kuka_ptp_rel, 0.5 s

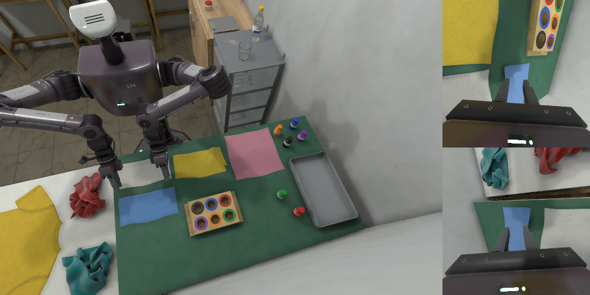R joints 126 31 -119 133 -67 -24 -85, 478 -105 95, 64 3 -77, -77 -3 -64, 28. L joints 125 28 -117 132 -72 -23 104, 471 100 94, 64 3 -77, 77 3 64, 28. Torso joints 676. Base. Camera 835 233 996, -45 13 -89, 21 98 3

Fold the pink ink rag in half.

R: PTP_REL {A1 -0.72, A2 0.58, A3 -0.64, A4 -1.39, A5 1.03, A6 0.13, A7 -2.17}
L: PTP_REL {A1 -0.71, A2 -0.61, A3 -0.26, A4 -1.80, A5 0.66, A6 0.18, A7 -1.31}
SET_base({forward -88.3, left 32.6, turn_left 6.07})
